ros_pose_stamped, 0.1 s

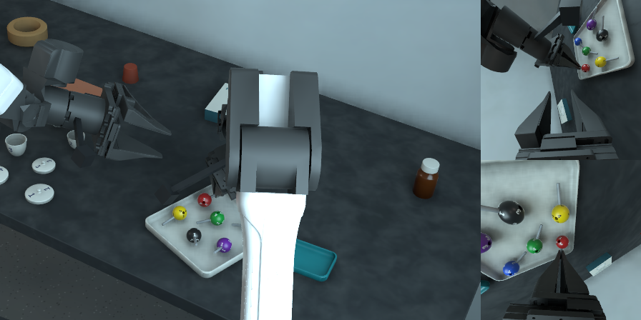R 535 -78 30, 50 14 -86, 54 72 44, 3. L 513 15 112, 49 -80 -34, -33 20 -92, 38. Camera -386 -380 852, 76 22 -61, 34 -94 8
right_pose: {position: {x: 0.5349, y: -0.0784, z: 0.0305}, orientation: {x: 0.340, y: 0.901, z: 0.161, w: 0.215}}
right_gripper: {position: 0.0028}
left_pose: {position: {x: 0.5127, y: 0.0145, z: 0.1123}, orientation: {x: -0.289, y: 0.766, z: -0.564, w: 0.104}}
left_gripper: {position: 0.0377}

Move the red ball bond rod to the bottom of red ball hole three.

right_pose: {position: {x: 0.5346, y: -0.0785, z: 0.0360}, orientation: {x: 0.341, y: 0.902, z: 0.159, w: 0.213}}
right_gripper: {position: 0.0000}
left_pose: {position: {x: 0.5125, y: 0.0146, z: 0.1125}, orientation: {x: -0.289, y: 0.766, z: -0.564, w: 0.104}}
